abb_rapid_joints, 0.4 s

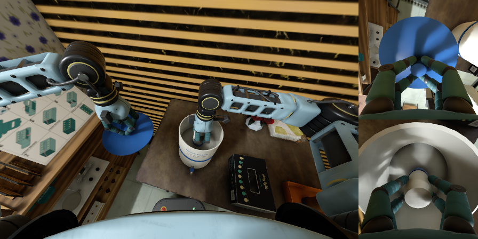R joints 80 39 -83 120 83 -94 -98, 383 -95 198, 0 0 -100, -100 5 0, 36, tips 19 -26 131, 19 26 131, -19 26 131, -19 -26 131. L joints 110 58 -93 129 -74 94 -19, 358 174 301, 0 0 -100, 0 -100 0, 7, tips 19 13 130, 19 -11 130, -19 -7 130, -19 7 130. Torso joints 743. Base. Camera 128 -2 642, 61 -2 -79, -3 -100 0
T_ROB_R: MoveAbsJ [79.6,39.4,-83.0,119.7,82.9,-94.2,-97.8], vmax, fine, tool0;
T_ROB_R: g_MoveTo 35.6;
T_ROB_R: Set_thumb [18.6,-25.5,130.7];
T_ROB_R: Set_index [18.6,26.3,131.1];
T_ROB_R: Set_middle [-18.6,25.7,130.8];
T_ROB_R: Set_ring [-18.6,-25.9,130.8];
T_ROB_L: MoveAbsJ [109.7,57.6,-93.4,128.5,-73.6,93.7,-18.9], vmax, fine, tool0;
T_ROB_L: g_MoveTo 7.4;
T_ROB_L: Set_thumb [18.6,12.5,130.1];
T_ROB_L: Set_index [18.6,-11.0,129.7];
T_ROB_L: Set_middle [-18.6,-6.6,129.8];
T_ROB_L: Set_ring [-18.6,7.2,129.7];
Set_torso [742.7];
Set_base [0.0,0.0,0.0];

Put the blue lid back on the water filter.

T_ROB_R: MoveAbsJ [79.6,39.4,-83.1,119.7,82.8,-94.1,-99.4], vmax, fine, tool0;
T_ROB_R: g_MoveTo 16.9;
T_ROB_R: Set_thumb [18.7,-7.1,124.8];
T_ROB_R: Set_index [18.6,-1.3,121.0];
T_ROB_R: Set_middle [-18.6,-1.3,121.0];
T_ROB_R: Set_ring [-18.6,1.0,121.0];
T_ROB_L: g_MoveTo 0.0;
T_ROB_L: Set_thumb [17.3,0.2,124.9];
T_ROB_L: Set_index [21.6,11.0,117.7];
T_ROB_L: Set_middle [-14.6,3.3,125.0];
T_ROB_L: Set_ring [-14.6,-4.7,123.4];
Set_base [0.0,0.1,0.0];
